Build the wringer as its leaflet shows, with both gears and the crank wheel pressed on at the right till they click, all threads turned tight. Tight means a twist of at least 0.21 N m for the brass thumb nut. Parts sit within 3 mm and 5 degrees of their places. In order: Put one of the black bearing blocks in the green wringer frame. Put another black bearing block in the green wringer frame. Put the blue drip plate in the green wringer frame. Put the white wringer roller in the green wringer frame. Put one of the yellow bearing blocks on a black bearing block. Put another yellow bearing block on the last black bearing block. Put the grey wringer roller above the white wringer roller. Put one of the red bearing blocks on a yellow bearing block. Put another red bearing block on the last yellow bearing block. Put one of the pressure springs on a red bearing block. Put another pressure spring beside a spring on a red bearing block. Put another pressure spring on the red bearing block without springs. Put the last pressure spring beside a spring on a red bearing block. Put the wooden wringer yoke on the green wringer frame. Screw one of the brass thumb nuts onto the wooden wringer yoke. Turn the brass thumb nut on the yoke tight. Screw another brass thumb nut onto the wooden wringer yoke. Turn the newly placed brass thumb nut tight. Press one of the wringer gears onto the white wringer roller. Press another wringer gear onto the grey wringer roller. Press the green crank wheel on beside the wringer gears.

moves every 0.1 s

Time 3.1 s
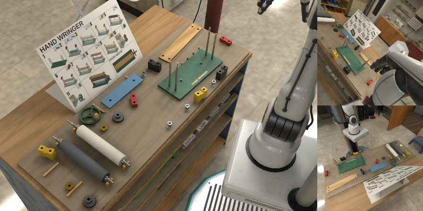C550 R626706533501600500406501534136t521485675i530648677m506649678r482650673l460647646e612631435

R499499499
R499502499
R499508499e500509500
R499516499e500518500
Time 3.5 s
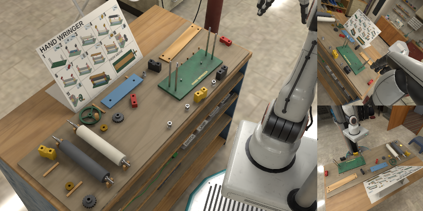C550 R626709533500600500406501534136t521485675i530648677m506649678r482650673l460647646e612632435

R499522499e500522500
R500526500e500521501
R500524500e500521501
R499520500e500520500
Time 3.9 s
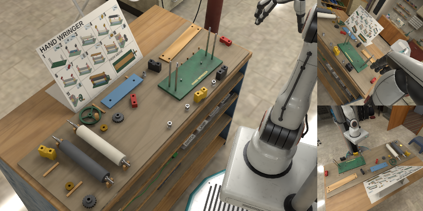C550 R626720533500600500406500534136t521485675i530648677m506649678r482650673l460647646e613642436

R499518499e500520499
R499519499e500520499
R500516499e500520499
R500509499e500516499
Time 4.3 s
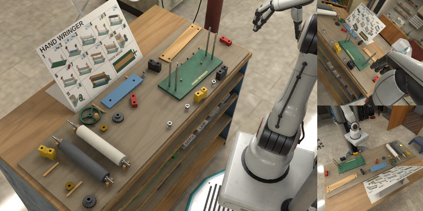C550 R627727533500600500406501534136t521485675i530648677m506649678r482650673l460647646e612651435

hold
hold
R499500500
hold
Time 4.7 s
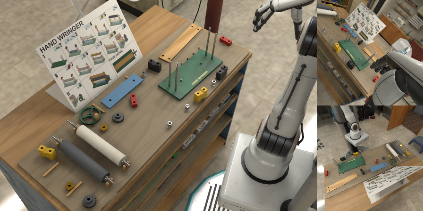C550 R627727533500600500406500534136t521485675i530648677m506649678r482650673l460647646e612652435

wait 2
Ri501500500r500489502l500498501
Ri502500500m502500500r500447494l502472509
Ri503500500m503500500r502412457l508428497
Rr504425428l510412459
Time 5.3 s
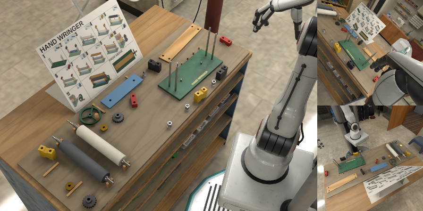C550 R626727533500600500406501534136t521485675i532648677m507649678r483593664l463614655e612652435

Rr502463436l506442434
Rr501493468l502480446
Ri501500500r501499493l500500475
Rr501500497l501500497
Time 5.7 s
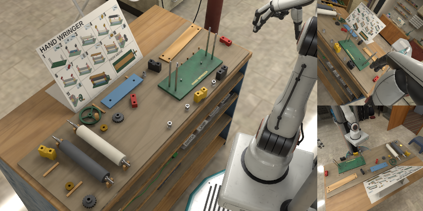C550 R626727533500600500406500534136t521484675i533648677m509649678r485556601l469554589e612652435

R492501500t500505501i500492501m500494500r500501493l501501496
R481504501498501501500t500511501i500486501m500489500
R468506502497501501500t500512501i500486500m500488500r500501496
R457508504497501501500t500513500i500489500m500488500
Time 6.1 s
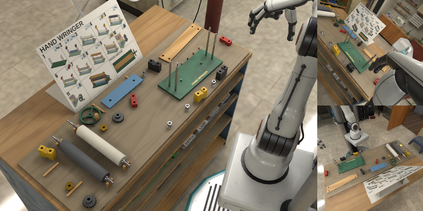C550 R619729534499600497406501535121t522494677i533635678m508639678r486557594l470555585e611652435

R450509504497502502500t500512500i500489500m500488500
R448510505496502503500t500513500i500487500m500488500
R449510505496502503500t500513500i500488500m501488500
R449510505497502503500t500512500i500488500m501488500
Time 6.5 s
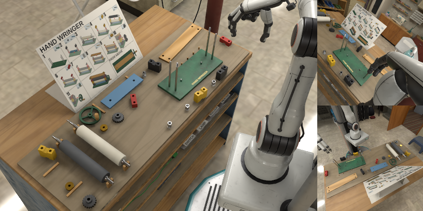C550 R597734536497599490407501538091t522510677i533620678m509624678r486557594l470555585e608652436

R448510504497502503500t500511500i500495500m500488500
R449510504497502503500t500509500i500495500m500490500
R449510504497502503500t500503500i500496500m500495500
R450510504497502503500t500502500m500497500
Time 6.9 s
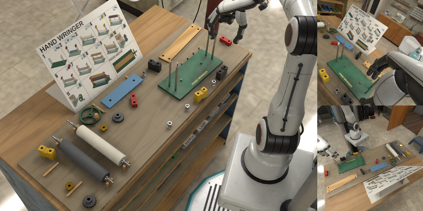C550 R574738539494598484408501540069t522521677i533612678m509611678r486557594l470555585e605653440

R449510505497502503500t500501500i500499500m500498500r500500499
R449511505497502503500t500510499i500496499m500494499r500501497l500501497
R450511505497502503500t500501500i500499500m500499500r499500500l501500500
R451510505497502504500m500501500r500500501l500500501
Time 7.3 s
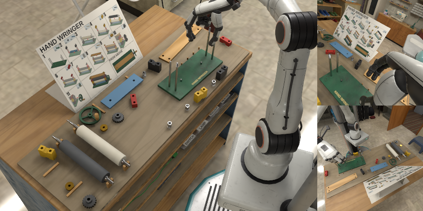C550 R552743541491597477409502542060t522527676i533608678m509607677r486557592l470556583e601655447

R450512505497503504500i500502500
R450515504497503503500i500501500
R452517504498502503500
R456519504498502503500
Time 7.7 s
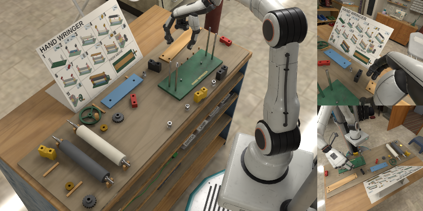C550 R533749543488595472410502545066t521523677i533610678m509610678r486557594l469556585e594659455

R458522504498502503500
R461524504498502503500
R467524503498502503500
R474520502499502502500
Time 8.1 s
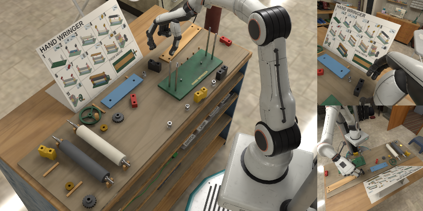C550 R513760545484593467411502546066t521523677i533610678m509610678r486557594l469556585e587665464

R484512501500502502500
R494504500
hold
hold
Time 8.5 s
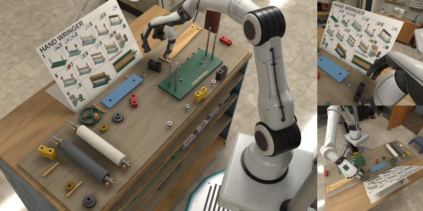C550 R508764545483593467412501548066t521523677i533610678m509610678r486557594l469556585e585666466

hold
hold
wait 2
R501498499
hold
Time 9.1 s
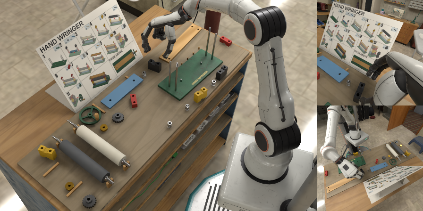C550 R508763546482593467412500548066t521523677i533610678m509610678r486557594l469556585e586666466

hold
hold
R498507494
R496515489
R495519487
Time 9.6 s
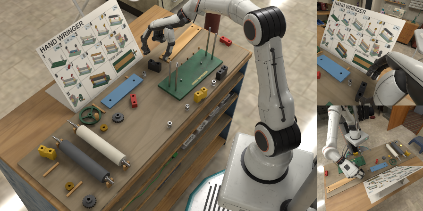C550 R507767543482593467412500548066t521523677i533610678m509610678r486557594l469556585e585666466

R495518489500501500500
R497516492
R499512496t500503500i500498500m500497500
R500510499t500505500i500495500m500495500
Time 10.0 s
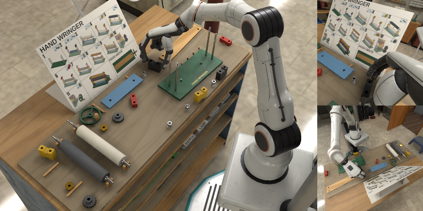C550 R506774540482593467412500548065t521523677i533610678m509609678r486557594l469556585e584667466

R500509499t500505500m500495500
R501505498t500504500i500495500m500495500
Rt500499500i500495500m500495500
R501499499i500495500m500495500
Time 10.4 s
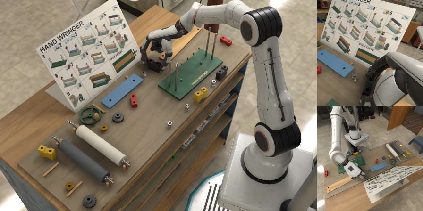C550 R506777540482593467412500548055t522527677i533604678m509604678r486557594l469556585e583667467

Ri500495500m500501500
Ri500495500m500502500
Rt500502500i501500500m500499500
R500498499t500512499i500496499m500493499r500500498l501500498
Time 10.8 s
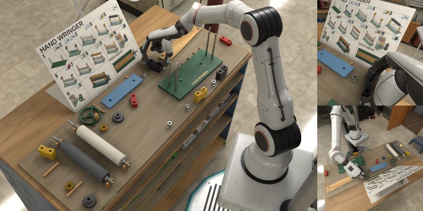C550 R506777540482593467412500548055t521525677i534599678m509603678r486557594l469556585e583667467

R500494499t501523496i499492498m499488497r500500496l501501496
R501487499t502529494i498487497m499487496r500500496
R505477495t502527494i498487497r500500496l501501496
R510469490t502528494i498485497m500485496r500500496l501501497
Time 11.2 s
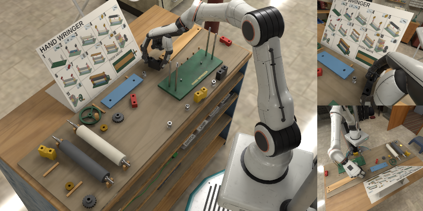C550 R507772539482593467412500548050t522529676i534600678m508600678r486557590l470557581e585666464

R516463484500501500500r500500496l501501497
R521461480500502500500r500501496l500501497
R522460478500502500500r500501496l500500497
R521461477500502499500r499501496l500501497
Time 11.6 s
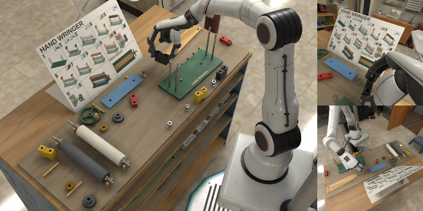C550 R514756532480593469414499551050t522528677i534599678m509599678r486558585l470558576e592657450

R519460474499503499500
R517460471499504499500r499501497l500501497
R514461469499506499500
R511463468498508499500
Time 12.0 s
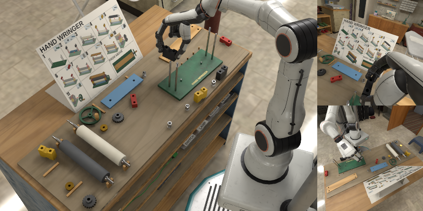C550 R521739520478593471418499558050t522528677i534599678m509599678r486559581l469559573e600651430

R509467470498508499500r500502498
R507475473499507499500
R504492482499505499500
R502506492
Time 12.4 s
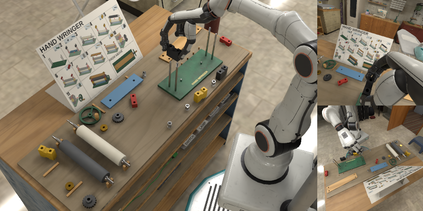C550 R524729509475593473426500567050t522528677i534599678m509599678r486560580l469559572e606651414

R500508498499500500500
hold
R501500500
hold
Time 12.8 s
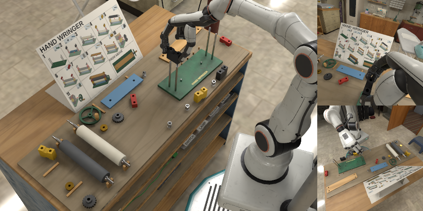C550 R524731508475593472426500567050t522528677i534599678m509599678r486560580l469559572e606651414

R500500500
R500502500501499500500
R501505500502499500500
R501507500502500500500
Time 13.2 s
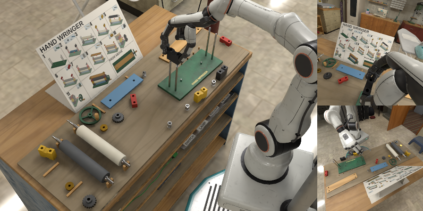C550 R524733508476593473425500566050t522528677i534599678m509599678r486560580l469559572e606651414

R500507500
R500507499
R500507499
R500507500
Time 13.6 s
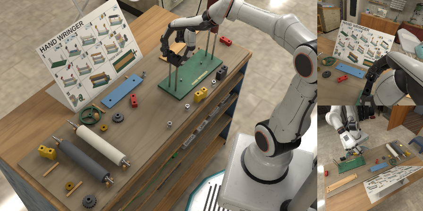C550 R524736508476594474425499566050t522528677i534599678m509599678r486560580l469559572e606651415

R501506500
R501503500
hold
hold
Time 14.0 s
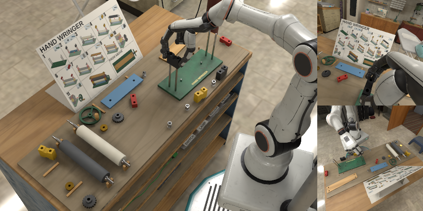C550 R524738508476593474425499566050t522528677i534599678m509599678r486560580l469559572e606651415

R500512499
R500527499
R500537499
R500542499
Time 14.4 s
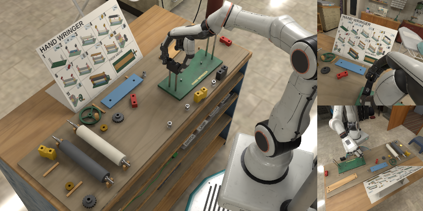C550 R524748508476593474425499566050t522528677i534599678m509599678r486560580l469559572e604650419

R501543499
R501543500
R501538500501501501500
R501533499t501521496i499489498m500489497
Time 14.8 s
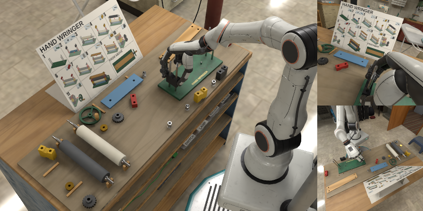C550 R524766508475593474425499566050t522528677i534599678m509599678r486560580l469559572e600651428

R501521499t500507499i500496499m500496499
R500512499t500499500i500501500m500501500
R500505499t500499500m500501500
Rt500498500i499502500m500502500
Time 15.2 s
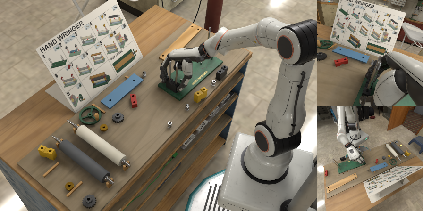C550 R524773508475593474425498567053t521526677i534601678m509601679r486560580l469559572e599651431

Rt500498500i500502500m500502500
Rt500495500i500507500m500507500r500499502l500499502
Rt500495500i500508500m500508500r500496504l501497504
Rt500498500r500498509l501498507
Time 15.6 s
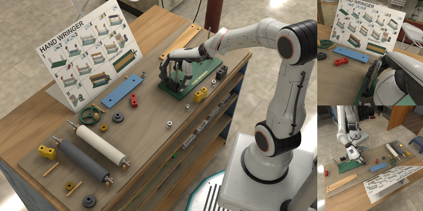C550 R524773508475593475425498567061t521523677i534605678m509606679r486559581l469558573e599651431

Rt500501500m500502499r500499506l501499505
R501497500r500500504l500499503
R501486500r500500503l500500502
R500472500l500500502
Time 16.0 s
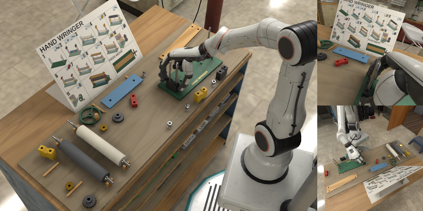C550 R524771508475593475426498567066t521523677i534610678m509609678r486557588l469556580e600651429

R500459500r500500503l501500502
R500449500r500500503l501500502
R500445499r500500503l501500502
R501447500m500501500r500500503l500500503
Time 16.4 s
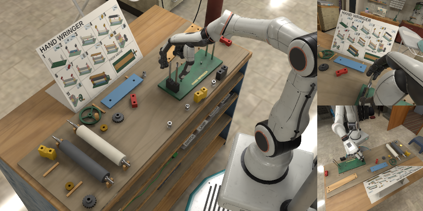C550 R524751508475594475426498567065t521523677i534610678m509610678r486557592l470556582e604650418

R507459502498504500500
R514473504497509500500
R521492506497514500500
R525506507497517500500
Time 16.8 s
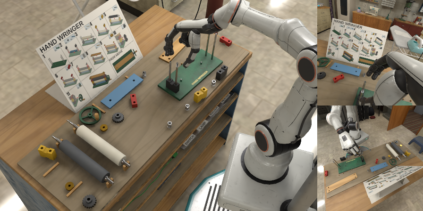C550 R530738510471593476435499576066t521523677i534610678m509610678r486557594l469556585e607651410

R527513508497518500500
R527513508497517499500
R528513507497518499500
R528513507497518499500
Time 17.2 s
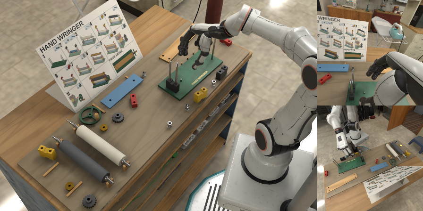C550 R542744513464591481459503591066t521523677i533610678m509610678r486557594l469556585e608652403

R527512507497518499500
R527513508497518498500
R526513508497518498500
R527513508497518499500
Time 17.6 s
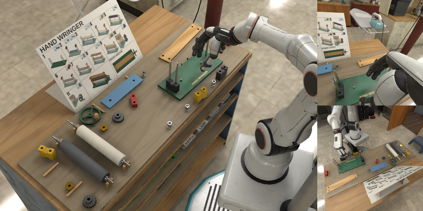C550 R553749517460591487485508599066t521523677i533610678m509610678r486557594l469556585e608653399

R527513507497518499500
R527514507497518498500
R526513507497518498500
R527513507497519499500
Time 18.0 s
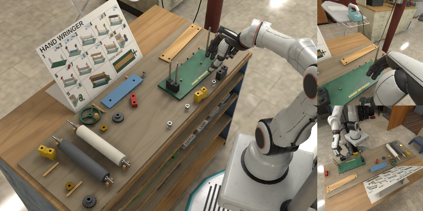C550 R563754520457590493509512599066t521523677i533610678m509610678r486557594l469556585e608653397

R527513508497518499500
R527514508497518498500
R527514507497519498500
R526513507497518499500
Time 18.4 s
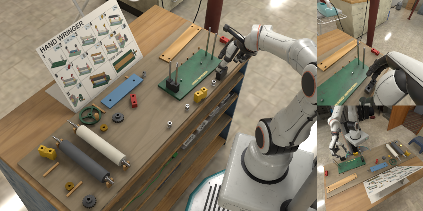C550 R576760523456590501539518590066t521523677i533610678m509610678r486557594l469556585e607653398

R524512507497516498500
R520510506497514498500
R512505504499509499500
R504502501500503499500
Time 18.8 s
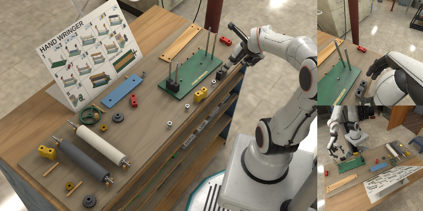C550 R584764526457590506556521580066t521523677i533610678m509610678r486557594l469556585e606652401

hold
R500500500
R499501500
R495507502
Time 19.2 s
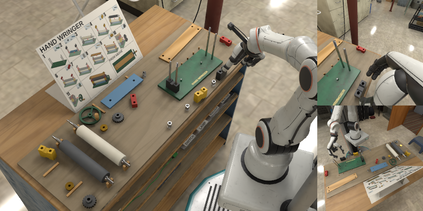C550 R585764526458590507557520580066t521523677i533610678m509610678r486557594l469556585e606652402

R490514504
R488517504
R489517503
R493515502500500500500
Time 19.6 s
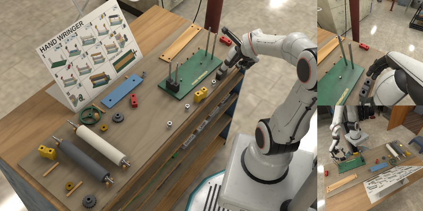C550 R580771528458590507557520580066t521523677i533610678m509610678r486557594l469556585e606651409

R497513501t500503500i500497500m500498500
R499511500t500505500i500494500m500495500
R500510499t500505500
R500506499t500505500i500494500m500495500
